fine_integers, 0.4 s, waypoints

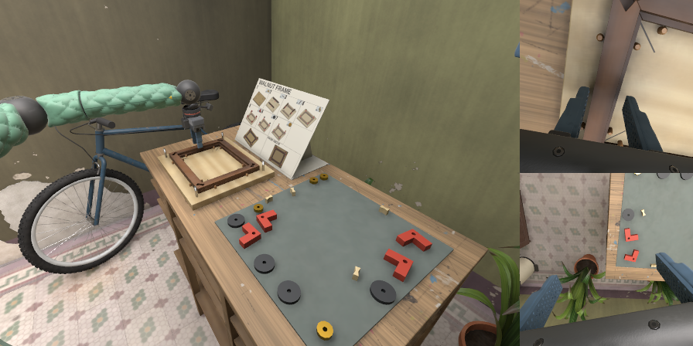R 678 -417 483, 0 0 -100, 0 100 0, 110. L 840 484 63, 0 0 -100, -28 -96 0, 40. Base. Camera 284 -330 519, 64 55 -54, 64 -77 -3
67770,-41706,48325,3,-31395,9,11000,84021,48442,6287,-31100,4362,13,4040,0,0,0

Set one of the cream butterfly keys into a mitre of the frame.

67731,-41720,48346,2,-31395,0,11000,84220,42594,9217,-31024,4895,11,4340,1,1,-3
